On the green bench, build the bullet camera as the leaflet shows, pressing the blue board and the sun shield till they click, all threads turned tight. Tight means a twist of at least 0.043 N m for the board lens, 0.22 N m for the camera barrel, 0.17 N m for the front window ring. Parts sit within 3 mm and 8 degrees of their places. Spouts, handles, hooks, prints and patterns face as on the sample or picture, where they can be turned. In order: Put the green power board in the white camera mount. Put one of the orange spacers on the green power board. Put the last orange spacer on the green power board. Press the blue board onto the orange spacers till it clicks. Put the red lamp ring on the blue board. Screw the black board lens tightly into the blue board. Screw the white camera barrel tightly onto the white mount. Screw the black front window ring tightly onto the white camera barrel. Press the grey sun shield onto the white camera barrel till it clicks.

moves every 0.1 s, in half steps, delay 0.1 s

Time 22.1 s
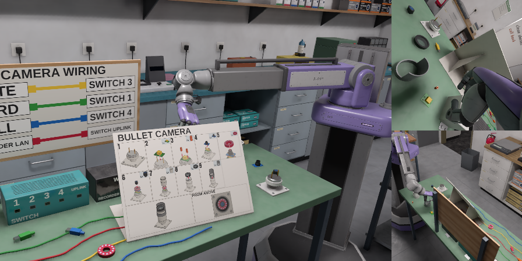C520 R500621544473595482556500417010t517527604i518569606m506536587r492531578l482532571e519572581

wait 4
R503498500
hold
hold
hold
R500512500
R499528502499502502500
R496554502499504502500
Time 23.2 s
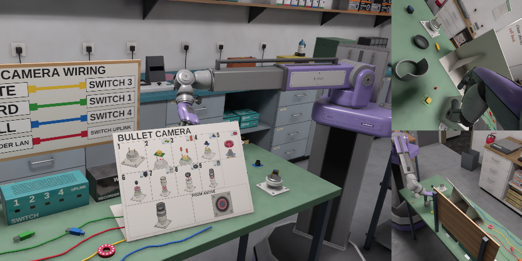C520 R500622543473595482556500417010t517527604i518569606m506536587r492531578l482532571e520572581

R495570503499506502500
R495576503
R496568502499504502500
R496548502
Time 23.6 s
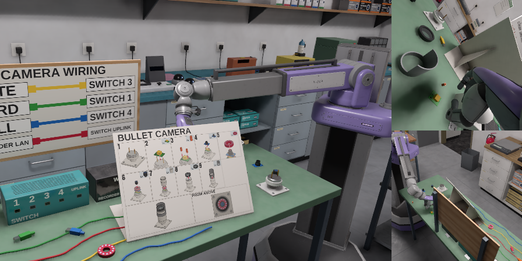C520 R499634544472594482553500415010t517527604i518569606m506536587r492531578l482532571e519583582

R499530502
R499512502
R502504501500502500500
hold
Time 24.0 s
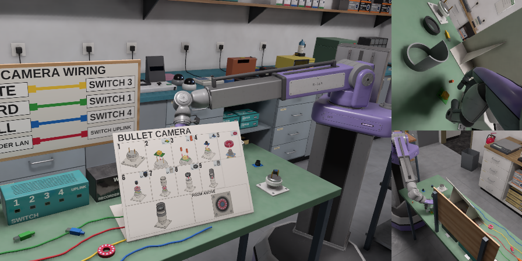C520 R498642544471594482552500415010t517527604i518569606m506536587r492531578l482532571e519590582

hold
hold
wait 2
R502510501
R502524501
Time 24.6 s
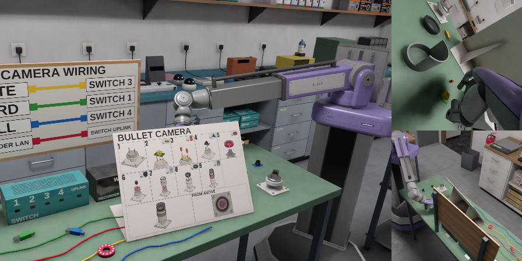C520 R498642544471594482551500414010t517527604i518569606m506536587r492531578l482532571e519590582

R500538500
R500544500
R500538500
R502526501
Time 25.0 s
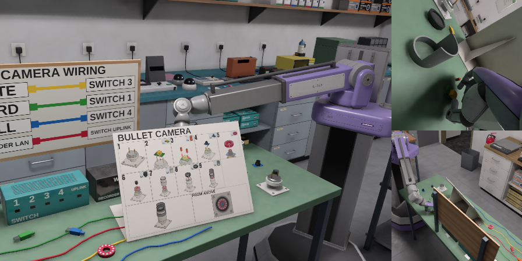C520 R498649544471594482551500414010t517527604i518569606m506536587r492531578l482532571e519595582

R502512501
R502506501502498501500
Ri500501501
hold
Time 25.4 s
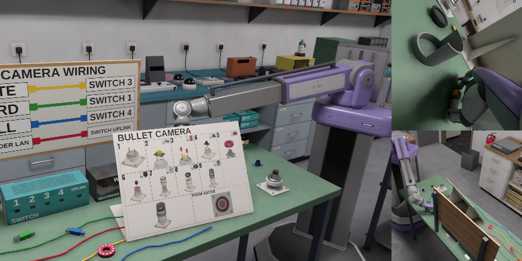C520 R498651544471594482552500415010t517527604i518568604m506536587r492531578l482532571e519598582

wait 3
R503500503
R503494503i499501502
hold
Ri500501501
R500496500
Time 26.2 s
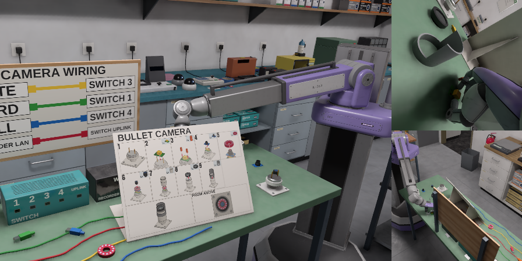C520 R498651544471594482552500415011t517527604i517569606m506536587r492531578l482532571e519597582

hold
hold
Rt500503500i500496499
Rt500505500i500494499
R502498501i501494499
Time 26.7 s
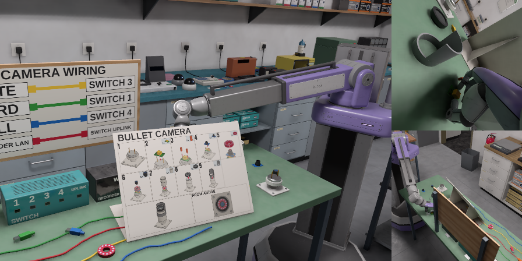C520 R498651544471594482552500415010t517527604i517569606m506536587r492531578l482532571e519597582

Ri501495499
Ri501495499
Rt500501500i500495499
Rt500502500i500495499
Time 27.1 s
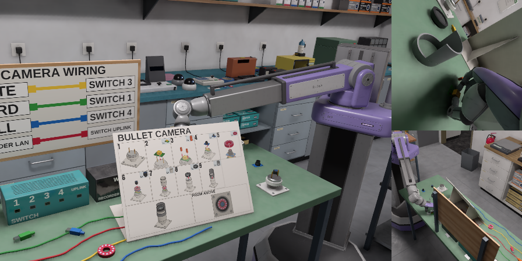C520 R498651544471594482552500415002t517532604i519562605m506536587r492531578l482532571e519597582

Rt500501500i500499500
Rt501502498i501498498m500500499r500500498l501500499
Rt501504497i501495496m501498496r500499496l501499496
Rt501504498r500499496l502499496
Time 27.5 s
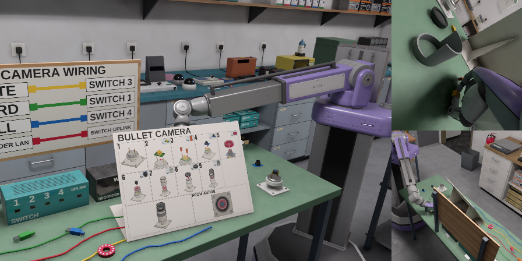C520 R498650544471594482552500415000t517533604i519560605m506536587r492531578l482532570e519597582

Rt500505498i501494497m500498496r500499496l502499496
Rm500498496r500499496l502500496
Rm500498496r500499496l501499496
Rm500499496r500499496l501499496
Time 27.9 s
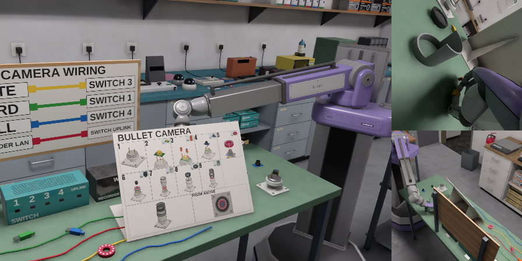C520 R498651544471594482552500415000t518534604i519559604m507533581r492530573l483531565e519597582

R502496501m500499496r500499496l501499496
R503482500m500499496r500499496
R507468498m500499496r500499496l500500498
R531458485m500500496r500499496
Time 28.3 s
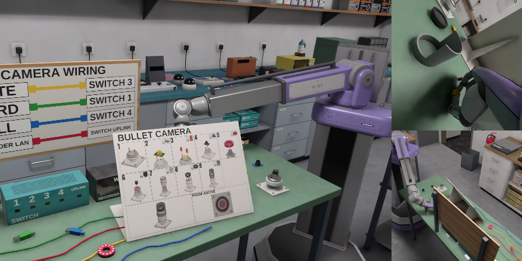C520 R498650544471594482552500415000t518535604i519559604m507532576r492529569l484530560e519596582

R560456470500498500500
R586458458501496498500m500500497r500500497l500501499
R598464453501494498500
R604470455501494498500
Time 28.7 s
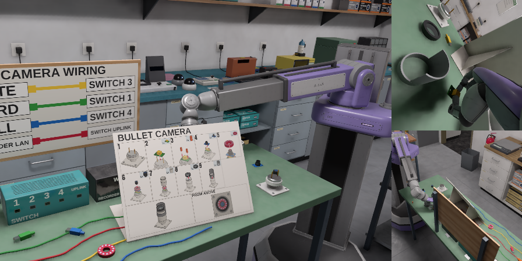C520 R508642539471594483553501415000t518535604i519559604m507532572r492528566l483530558e528589578

R608470460m500501498r500501498
R608470469500496500500
R610470476
R612472483
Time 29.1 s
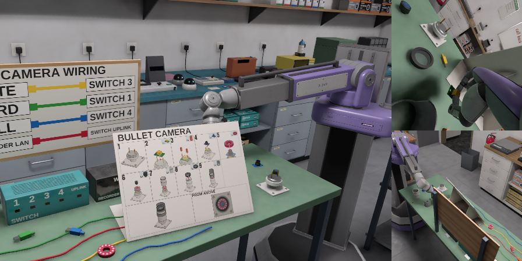C520 R528636531472594483556501417000t518535604i519559604m507532570r492529564l483531557e546584571

R615476485
R617480487497502500500
R615484488
R615488485498502499500
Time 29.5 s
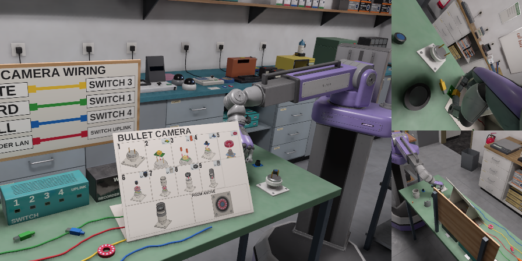C520 R550632527471594482556501417000t518535604i519559604m507532569r492529564l483531557e567580570

R612490483498502499500
R601496481498504499500
R584500485
R557506488
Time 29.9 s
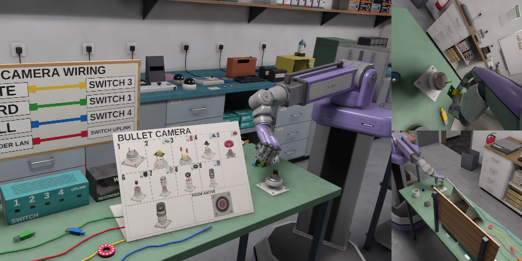C520 R571630524471594482554501416000t518535604i519559604m507532569r492529564l483531557e588578569

R535508493
hold
hold
hold
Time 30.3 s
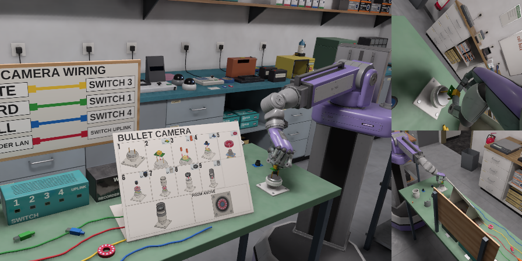C520 R579631522471594482553500415000t518535604i519559604m507532569r492529564l483531557e595579568

hold
hold
R502498501
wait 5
R499500502
hold
hold
hold
R497502503499504502500
R496504502499506502500
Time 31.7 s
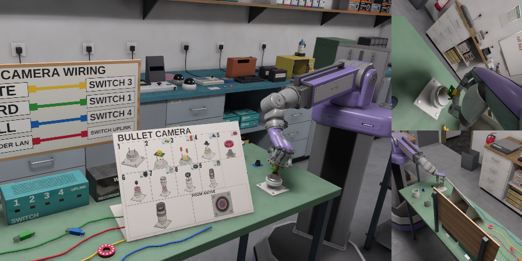C520 R579632522471594482553500415000t518535604i519559604m507532569r492529564l483531557e595579568

R497504503
R499502502
hold
hold
hold
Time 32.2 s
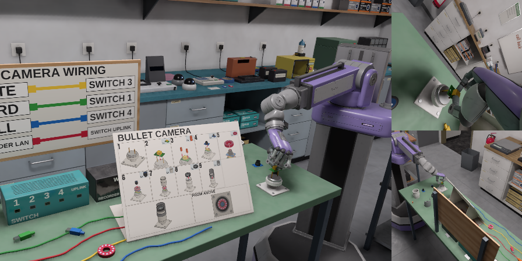C520 R578632522470594482551500414000t518535604i519559604m507532569r492529564l483531557e596580569

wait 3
R503500500
R503500500499498502500
R502502501
R499502502t499504497i501494498r499500498
R499504502
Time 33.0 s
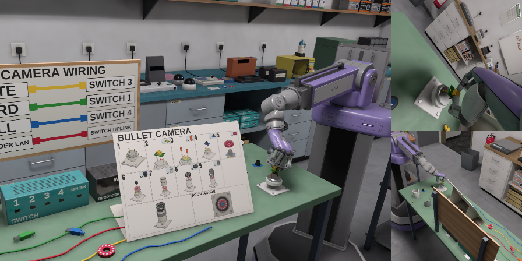C520 R579633522469593481552500415000t518535604i519559604m507532569r492529564l483531557e596581569

R500504500
R502504501
hold
hold
